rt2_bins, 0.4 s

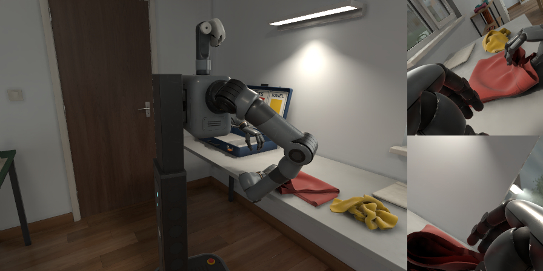R 429 -86 49, 76 15 -63, 63 2 78, 34, tips 17 22 124, 26 72 125, 6 72 124, -15 72 121. L 429 154 134, 5 -29 -96, -54 80 -27, 30, tips 17 -24 124, 26 -70 125, 6 -70 125, -15 -70 121. Base. Camera -305 -986 561, 33 91 -26, 94 -34 0

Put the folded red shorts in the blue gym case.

0 123 127 131 128 128 128 133 128 125 128 128 131 128 128 131 128 128 130 128 128 128 128 128 128 128 175 128 128 128 128 128 128 128 128 128 128 128 128 128 128 128
